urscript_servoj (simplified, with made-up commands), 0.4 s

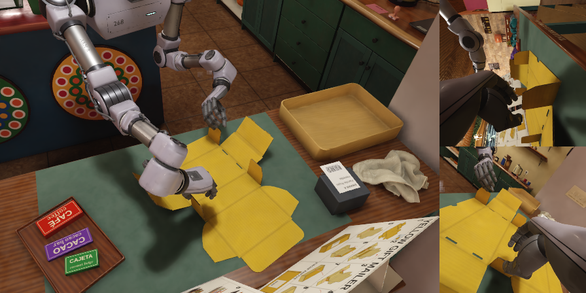R joints 54 1 50 45 -103 -78, 629 -155 97, -6 10 -99, 2 99 10, 29, tips 15 24 124, 22 69 125, 5 67 125, -13 68 122, -33 68 109. L joints -14 -10 131 49 -70 -113, 441 87 92, 84 -20 -51, 9 97 -23, 27, tips 15 -26 124, 22 -67 125, 5 -68 125, -13 -68 122, -33 -69 109. Torso joints 491. Base. Camera 1093 -499 888, -51 47 -72, 63 77 5
right: servoj([0.9444, 0.0174, 0.8686, 0.7796, -1.7929, -1.3536])
right: rq_move(178)
right: set_thumb([0.015, 0.024, 0.124])
right: set_index([0.022, 0.069, 0.125])
right: set_middle([0.005, 0.067, 0.125])
right: set_ring([-0.013, 0.068, 0.122])
right: set_little([-0.033, 0.068, 0.109])
left: servoj([-0.2466, -0.1667, 2.2881, 0.8638, -1.2156, -1.9672])
left: rq_move(184)
left: set_thumb([0.015, -0.026, 0.124])
left: set_index([0.022, -0.067, 0.125])
left: set_middle([0.005, -0.068, 0.125])
left: set_ring([-0.013, -0.068, 0.122])
left: set_little([-0.033, -0.069, 0.109])
set_torso([0.491])
set_base([0.000, 0.000, 0.0000])

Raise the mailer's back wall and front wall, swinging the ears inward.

right: servoj([0.9539, 0.0200, 0.7640, 0.7682, -1.7257, -1.4232])
right: rq_move(212)
right: set_thumb([0.015, 0.030, 0.124])
right: set_index([0.022, 0.062, 0.125])
right: set_middle([0.005, 0.059, 0.125])
right: set_ring([-0.012, 0.060, 0.122])
right: set_little([-0.031, 0.060, 0.109])
left: servoj([-0.2593, -0.1801, 2.2244, 0.8534, -1.1867, -2.0392])
left: rq_move(219)
left: set_thumb([0.015, -0.032, 0.124])
left: set_index([0.021, -0.059, 0.125])
left: set_middle([0.005, -0.059, 0.125])
left: set_ring([-0.012, -0.060, 0.122])
left: set_little([-0.031, -0.060, 0.109])
